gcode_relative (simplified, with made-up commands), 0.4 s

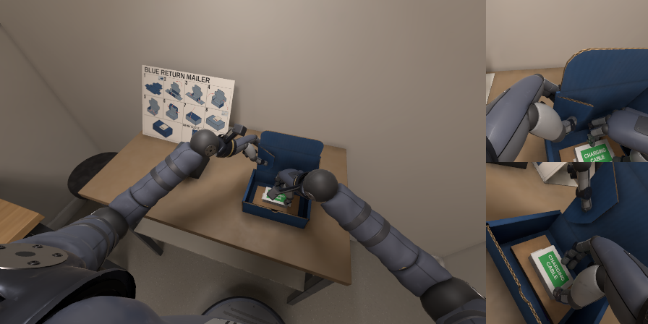R 493 -2 57, 0 0 -100, 86 50 0, 40, tips 15 20 124, 24 75 125, 6 75 125, -10 40 66, -21 39 60. L 552 79 139, 1 -71 -71, -100 0 -1, 8, tips 15 -34 123, 23 -57 124, 6 -58 124, -10 -41 60, -22 -40 55. Base. Head 17 49. Camera 123 23 613, 63 20 -75, 30 -96 0

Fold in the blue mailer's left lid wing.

T1 G91 G1 X0.0 Y0.0 Z0.0 A0.0 B0.0 C0.0 S42.2
T2 G91 G1 X-4.3 Y11.1 Z-0.6 A0.0 B0.0 C0.0 S9.9
T2 M100 (thumb) 0.0 8.2 2.3
T2 M100 (index) 1.5 -5.7 1.7
T2 M100 (middle) 0.4 -5.1 1.8
T2 M100 (ring) 0.1 0.1 1.5
